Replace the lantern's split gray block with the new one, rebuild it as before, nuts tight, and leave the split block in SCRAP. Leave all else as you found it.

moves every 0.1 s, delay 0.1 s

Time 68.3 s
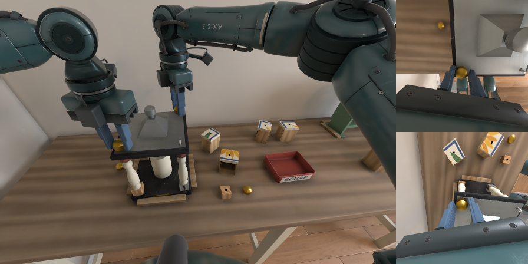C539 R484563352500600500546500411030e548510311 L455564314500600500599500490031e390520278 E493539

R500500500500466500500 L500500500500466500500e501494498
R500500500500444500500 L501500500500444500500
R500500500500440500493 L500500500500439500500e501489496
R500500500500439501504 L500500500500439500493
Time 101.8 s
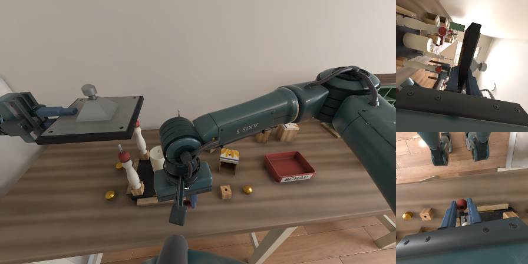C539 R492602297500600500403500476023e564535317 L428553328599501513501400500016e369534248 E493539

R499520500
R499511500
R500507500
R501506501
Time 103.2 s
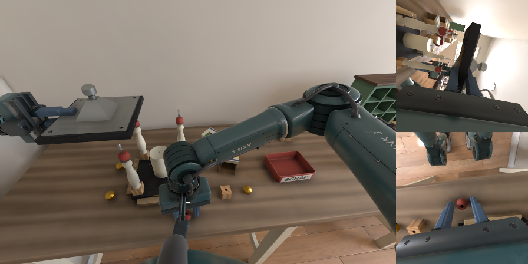C539 R492612297499600500403499476039e563541317 L428553328599501513501400500016e369534248 E493539

R500463500
R500451501
R500444501
R500443503
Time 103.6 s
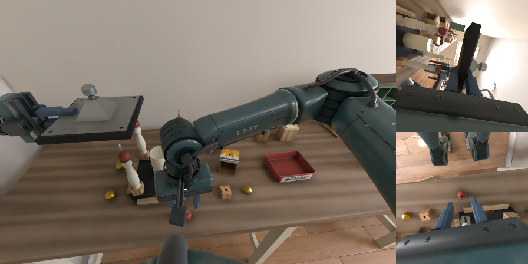C539 R491597297499600500403499476039e564533317 L428553328599501513501400500016e369534248 E493539

R499447513
R497455524e502478495
R494472537e499487497
R493488543
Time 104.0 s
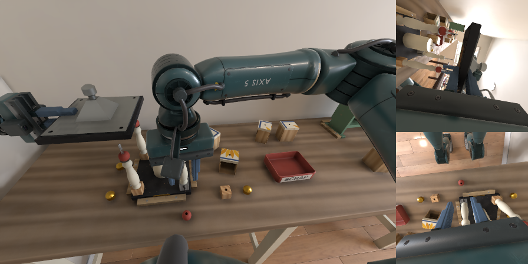C539 R491574303499600500403499476039e566522315 L428553328599501513501400500016e369534248 E493539

R495498536
R497500523
R499501511
hold
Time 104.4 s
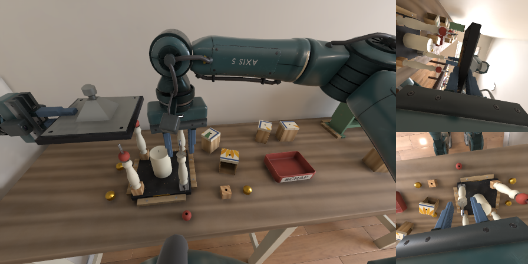C539 R489571316499600499403499476039e564522315 L428553327599501513501400500016e369534248 E493539

hold
hold
R499509499500500500497
R499518499
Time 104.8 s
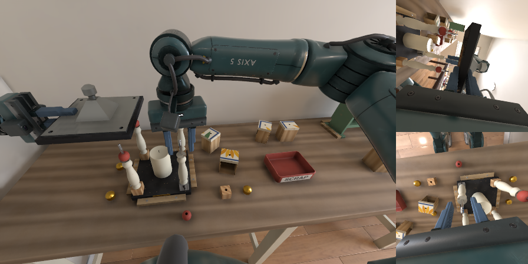C539 R488571318499600500403499476039e564522315 L427553328599501513501400500016e369534248 E493539

R499523499
R500521499
R500513499
hold
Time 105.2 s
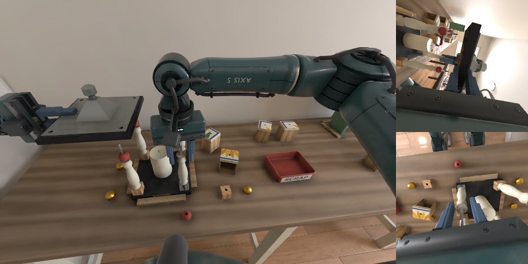C539 R488580318500600500403500476036e564526316 L428553328599501513501400500016e369534248 E493539

hold
R500500500500500500482
hold
hold
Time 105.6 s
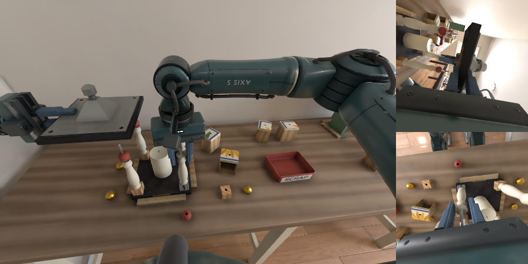C539 R488581318499600500403499476027e564527316 L428553328599501513501400500016e369534248 E493539

hold
hold
R500500500500500500494
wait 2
R500493500
R500486500
R500479500
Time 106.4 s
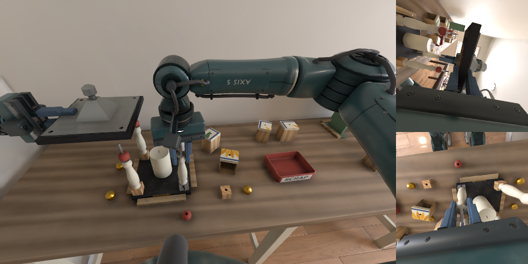C539 R488580318500600500403500476023e564527316 L428553328599501513501400500016e369534248 E493539

R500475500
R500473500
R500473500
R500473499
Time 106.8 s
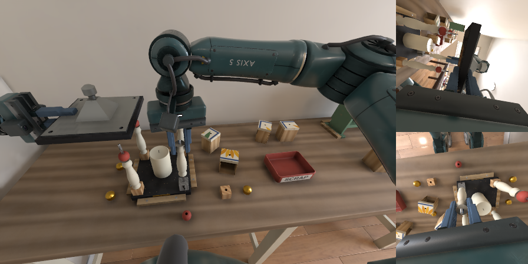C539 R488571318499600500403499476023e564522315 L428553328599501513501400500016e369534248 E493539

R500473499
R500473500
R500473500e497484495
R500473500
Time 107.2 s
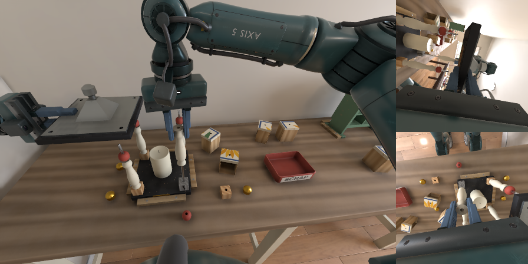C539 R488558318499600500403499476023e563517313 L428553328599501513501400500016e369534248 E493539

R500474500
R500474500e497482492
R500473500e498476489
R500473500e497479490
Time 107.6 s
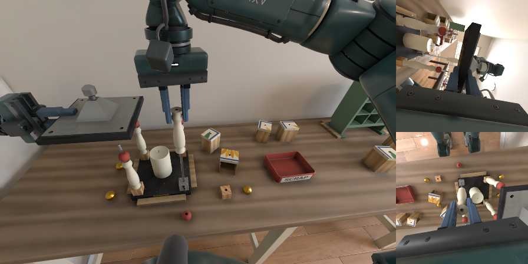C539 R488546318500600500403499476023e561510311 L428553328599501513501400500016e369534248 E493539

R501474502e497480490
R506474510e500481489
R513476520e503483489
R521485534e508491493
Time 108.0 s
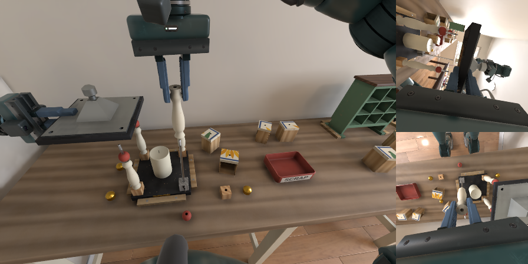C539 R489535319500600500403500476023e561501306 L428553328599501513501400500016e369534248 E493539

R527496544e509501500
R529508547e510510505
R527519545e510515508
R520533534
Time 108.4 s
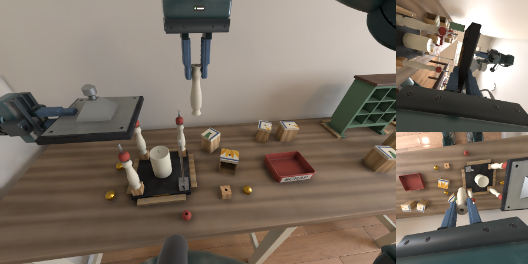C539 R499532336499600499403499476023e564500305 L428553328599501513501400500016e369534248 E493539

R513546522
R507555511
R502557503
R500557499e510522507
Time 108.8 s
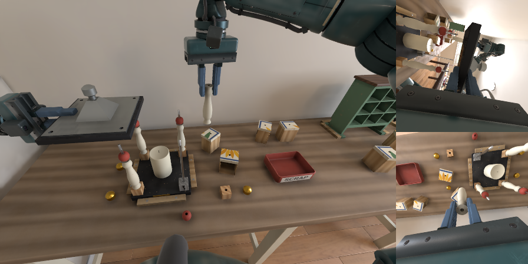C539 R506547347500600500403500476023e570510310 L427553327599501513501400500016e369534248 E493539

R500557499500501500500e507523507
R500556500e506528507
R500554500
R500544499
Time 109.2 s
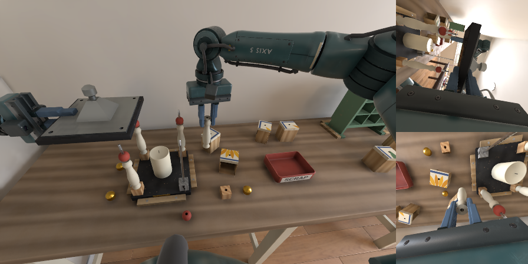C539 R506575348500600500403500477023e573521313 L427553328599501513501400500016e369534248 E493539

R500532499
R500520500
R500512500
R500507500
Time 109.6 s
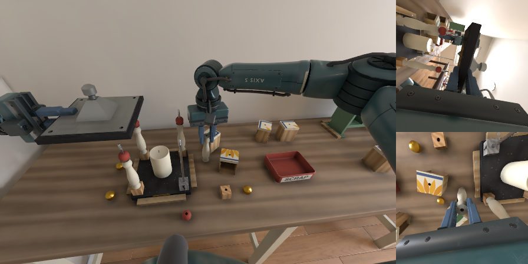C539 R506590347500600500403500477023e573528315 L428553328599501513501400500016e369534248 E493539

R500505500
R500503500
hold
hold
R500502500500500500517
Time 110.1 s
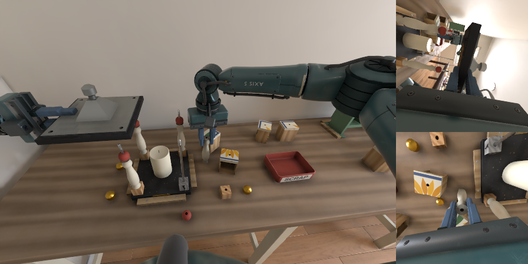C539 R506592348500600500403500477023e573529315 L427553328599501513501400500016e369534248 E493539

R500499500
R500494500
R500487500
R500478500
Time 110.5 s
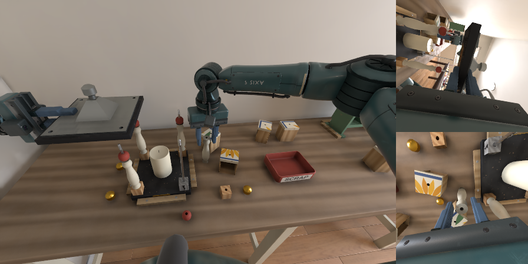C539 R506591347500600500403500477040e573529315 L428553327599501513501400500016e369534248 E493539

R500472497499503501506
R497480483494515505500
R493492469487527509500
R491499463483533511500e521506495
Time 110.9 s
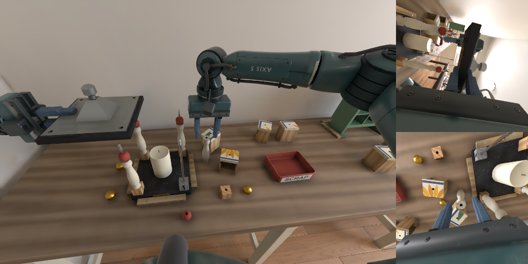C539 R505582343494600494401494492046e575525314 L428553328599501513500400500016e369534248 E493539

R490500462483534512500e525507493
R490502465483534512500e528510491
R491504468482534512500e528513490
R491507473482534512500
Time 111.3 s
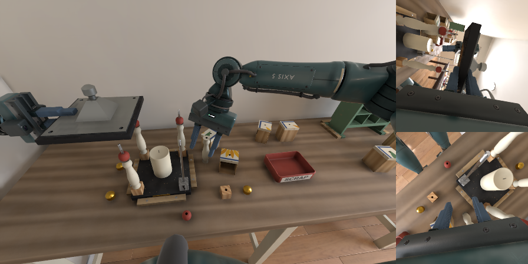C539 R501582327470593479412481544046e586529311 L427553328599501513501400500016e369534248 E493539

R492511478483534512500
R493518485483534512500
R494523491483534512500
R496526497484532511500
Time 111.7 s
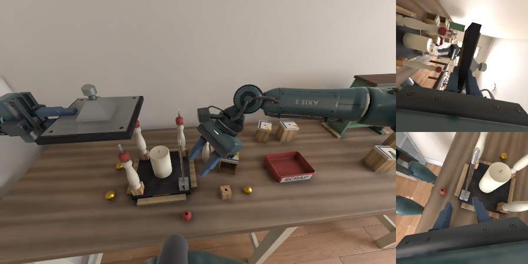C539 R498587319446581478443484581046e598536305 L427553328599501513501400500016e369534248 E493539

R497525501486528510500e516516488
R498519502490520507500e510509492
R498512501494513504500
R499506500497506502500
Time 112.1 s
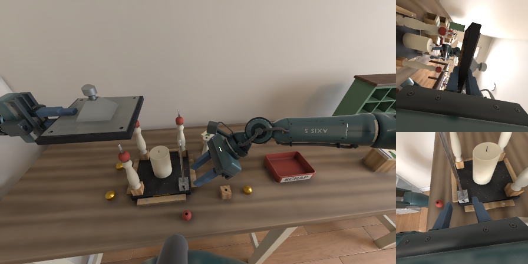C539 R496598319427568489484498599046e605544300 L427553327599501513501400500016e369535248 E493539

R500502500499502501500
hold
hold
R495504500501500500495
R490509499
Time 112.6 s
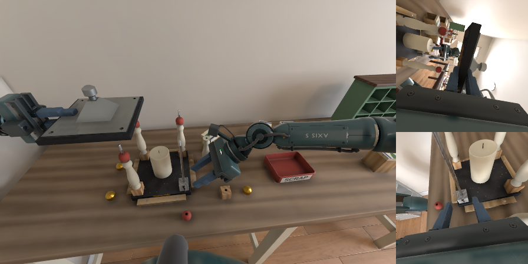C539 R496599319426566491488500599046e606544300 L427553328599501513501400500016e369534248 E493539

R485515498
R482517499501500500500
R483515499
R488511499
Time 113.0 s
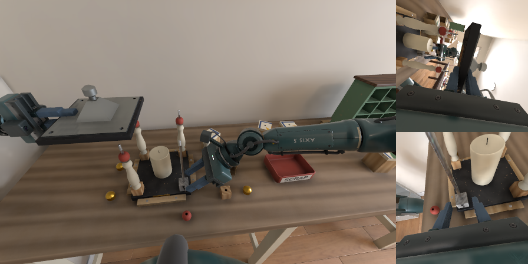C539 R490605318426567491488499599045e600546304 L428553328599501513501400500016e369534248 E493539

R494506499
R498502499
hold
hold
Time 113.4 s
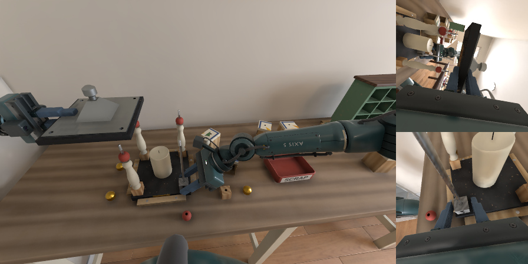C539 R487608318426567492488499599041e597548306 L428553328599501513501400500016e369534248 E493539

R500499500500500500481
hold
hold
R500500500
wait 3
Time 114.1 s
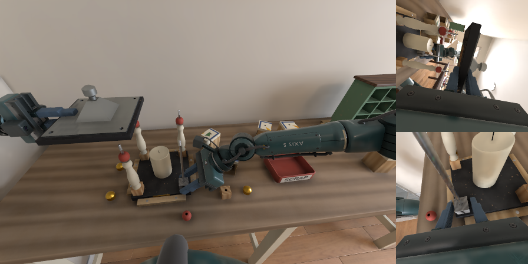C539 R487608318426567492488499599034e597548306 L428553328599501513501400500016e369534248 E493539

hold
hold
R500500500500500500493
R500500500500500500504
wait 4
R500493500
R500485500
R500477500
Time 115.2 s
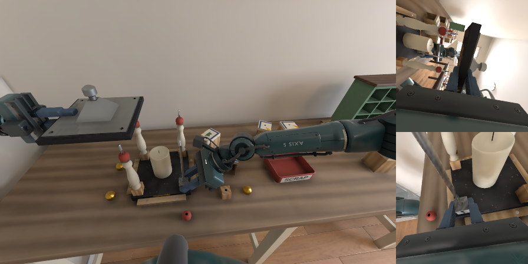C539 R487607318426567492488499599027e597547306 L428553328599501513501400500016e369534248 E493539

R500472500
R500469500e503481498 Le500501500
R500468500
R500468500
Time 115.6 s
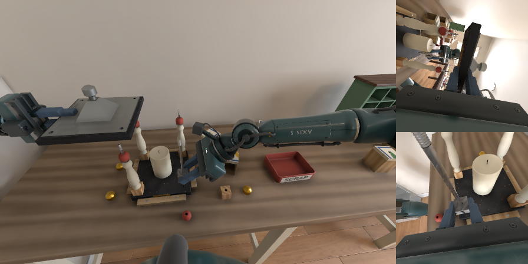C539 R487595318426567492488498599027e599541305 L427553328599501513501400500016e369534248 E493539

R500468500
R500469499
R500469499
R500469500
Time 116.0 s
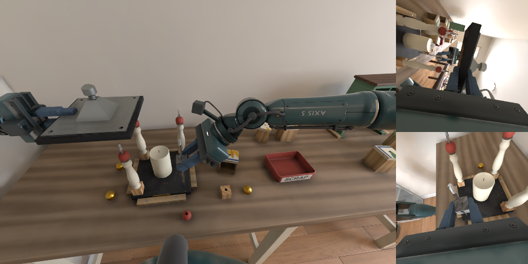C539 R487581318426567492488499599027e600534304 L428553328599501513501400500016e369534248 E493539

R500469501
R500469501
R500469500
R500469500e499484497
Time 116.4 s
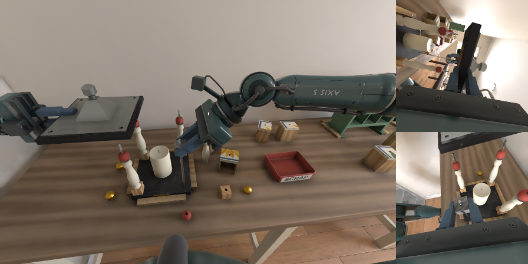C539 R487568318426567492488499599027e600529303 L428553328599501513501400500016e369534248 E493539

R502469500e500484496
R514472503
R529477506
R544487510
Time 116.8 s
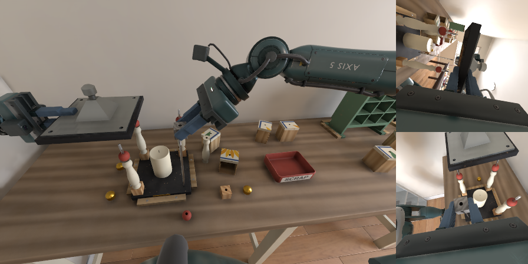C539 R488556318426567492488499599027e602524301 L428553328599501513500400500016e369534248 E493539

R553496512
R557501512500499499500
R557501512
R557501512e523508471
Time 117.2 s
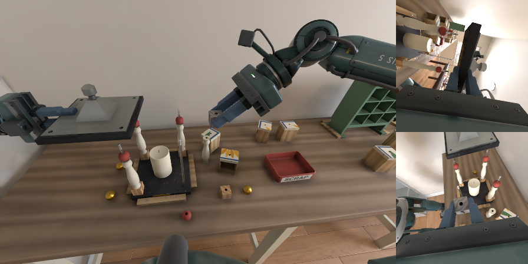C539 R510551323426567492487498599027e614530290 L427553328599501513501400500016e369534248 E493539

R557500513
R558500513
R558501513500499500500
R557501513
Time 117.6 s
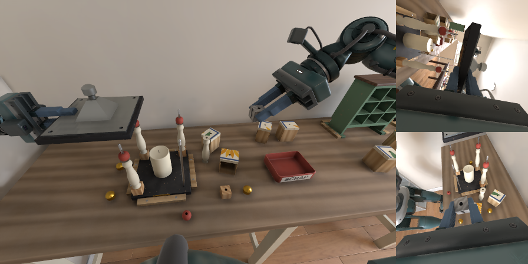C539 R535551329426567491487498599027e623533278 L427553328599501513501400500016e369534248 E493539

R557502513
R555508512
R552518512
R539534509
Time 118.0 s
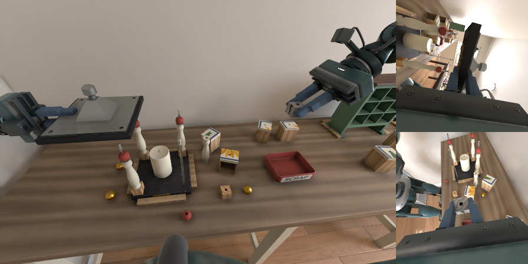C539 R560552334426566491486498599027e627536272 L427553328599501513501400500016e369534248 E493539

R525548506
R512556503500499499500e501507496
R504558501e501506498
R500556500e500507501
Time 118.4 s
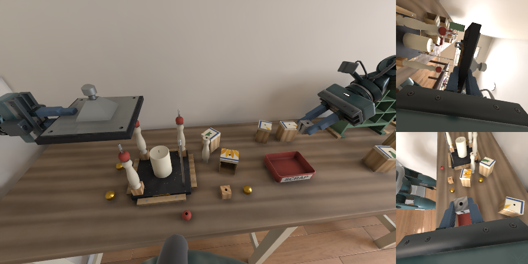C539 R572571337426567490486499599027e628540269 L427553328599501513501400500016e369534248 E493539

R500552500e499508503
R500539500
R500524500
R500511500
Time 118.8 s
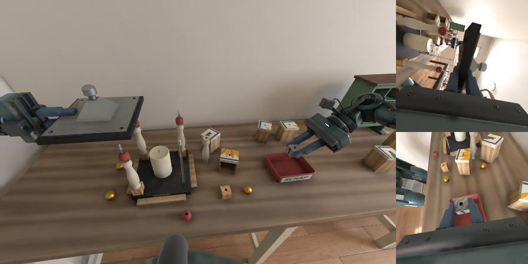C539 R572592337426567490485498599027e628543270 L428553328599501513501400500016e369534248 E493539

R500503500500500500500
hold
hold
R500504500
R501511500
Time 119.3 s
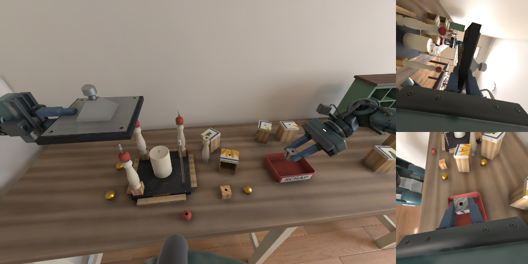C539 R572595338426567490485498599027e628544270 L428553328599501513501400500016e369534248 E493539

R501519501
R500524501
R500524501
R501522501
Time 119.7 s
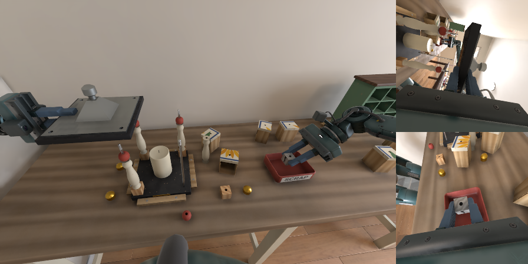C539 R572602338426567490485498599027e627545272 L428553328599501513501400500016e369534248 E493539

R500519501
R500515500
R500508500
hold
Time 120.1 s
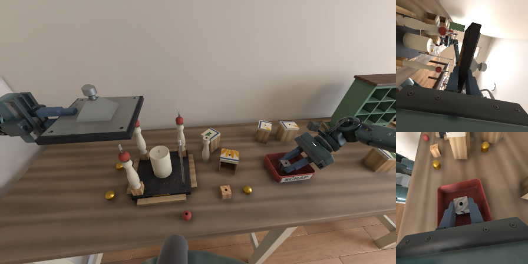C539 R572610338426567490485498599027e626548274 L427553328599501513501400500016e369534248 E493539

R500502500500500500500
hold
R500502500500500500514
R500501500
